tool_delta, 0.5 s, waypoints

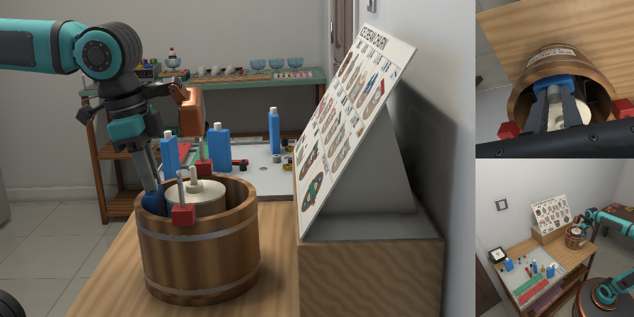R -167 305 817, 18 98 -1, 9 0 100, 19. Camera 1284, -2 32 95, 100 7 0

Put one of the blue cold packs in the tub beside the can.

R505500530500500500481
